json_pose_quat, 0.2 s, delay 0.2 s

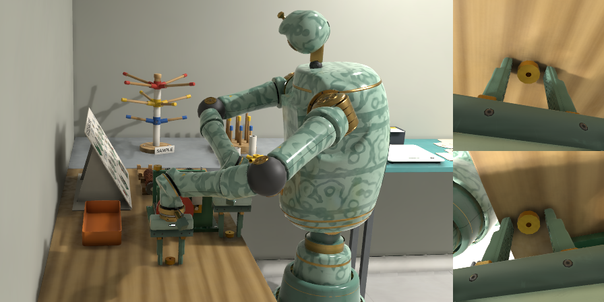R 316 83 15, 0 0 -100, 100 10 1, 43. L 493 278 15, 0 0 -100, 100 10 0, 43. Base. Camera 503 1817 708, -9 -97 -25, -100 8 5
{"right": {"position": [0.316, 0.083, 0.015], "rotation": [0.001, 0.672, 0.740, 0.002], "gripper": 0.043}, "left": {"position": [0.493, 0.278, 0.015], "rotation": [0.001, 0.672, 0.740, 0.000], "gripper": 0.043}, "base": [0.000, 0.000, 0.000]}

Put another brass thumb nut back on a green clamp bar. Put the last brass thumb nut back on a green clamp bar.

{"right": {"position": [0.316, 0.084, 0.014], "rotation": [0.001, 0.672, 0.740, 0.003], "gripper": 0.014}, "left": {"position": [0.493, 0.278, 0.014], "rotation": [0.002, 0.672, 0.741, 0.001], "gripper": 0.014}}
